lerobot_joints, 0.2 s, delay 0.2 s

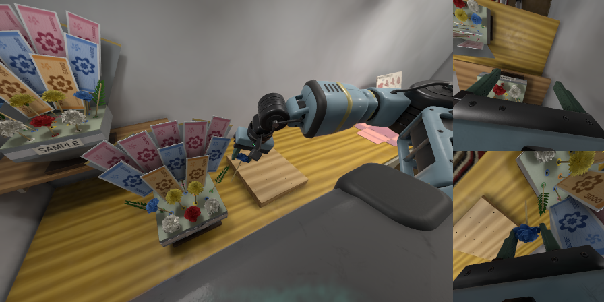R joints 117 64 -109 126 -96 67 -91, 411 -250 281, 31 17 -93, 38 88 29, 45. L joints 138 35 -107 53 -68 115 -162, 500 358 571, 0 1 -100, 1 100 1, 110. Torso joints 517. Base. Head -26 41. Camera 88 -37 649, 68 -33 -66, -43 -90 0
{"right_j1.pos": 116.7, "right_j2.pos": 63.9, "right_j3.pos": -108.7, "right_j4.pos": 126.4, "right_j5.pos": -96.0, "right_j6.pos": 66.5, "right_j7.pos": -91.2, "right_grip.pos": 41, "left_j1.pos": 137.8, "left_j2.pos": 34.6, "left_j3.pos": -106.9, "left_j4.pos": 52.9, "left_j5.pos": -67.8, "left_j6.pos": 115.2, "left_j7.pos": -162.2, "left_grip.pos": 100, "t1.pos": 516.6, "forward.pos": 0.0, "left.pos": 0.0, "turn_left.pos": 0.0, "pan.pos": -25.7, "tilt.pos": 41.3}

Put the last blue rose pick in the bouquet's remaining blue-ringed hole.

{"right_j1.pos": 116.0, "right_j2.pos": 56.3, "right_j3.pos": -107.7, "right_j4.pos": 129.6, "right_j5.pos": -96.9, "right_j6.pos": 64.2, "right_j7.pos": -72.6, "right_grip.pos": 36, "left_j1.pos": 137.8, "left_j2.pos": 34.6, "left_j3.pos": -106.9, "left_j4.pos": 53.0, "left_j5.pos": -67.8, "left_j6.pos": 115.2, "left_j7.pos": -162.1, "left_grip.pos": 100, "t1.pos": 516.6, "forward.pos": 0.0, "left.pos": -0.1, "turn_left.pos": 0.0, "pan.pos": -25.7, "tilt.pos": 41.3}
